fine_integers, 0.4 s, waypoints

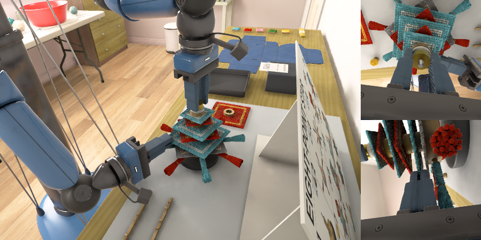R 469 -93 79, 49 87 0, 0 0 -100, 3. L 540 -52 180, 0 0 -100, -35 -94 0, 27. Base. Camera 664 -502 473, -28 75 -59, 95 31 -6
46932,-9325,7863,-15359,4001,-4029,274,54021,-5237,17994,-30903,5506,57,2675,0,0,0

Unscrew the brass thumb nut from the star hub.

46867,-9324,7915,-15295,3952,-4078,29,53983,-5245,18013,-31356,-1631,66,1,-27,-18,-1
